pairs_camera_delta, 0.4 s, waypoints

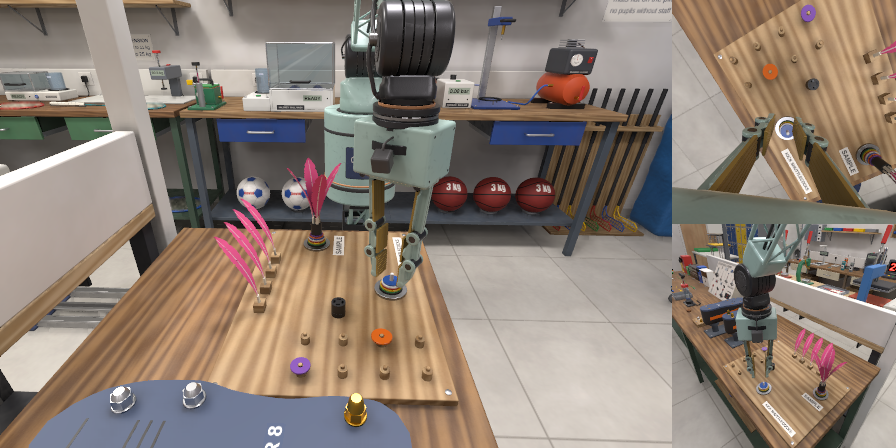R 94 70 597, 0 89 46, -79 -28 54, 37. Camera 411, 0 -89 -46

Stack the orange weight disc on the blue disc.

position x=-20 y=+49 z=-66 rotation rx=+0.0 ry=+0.0 rz=+0.1
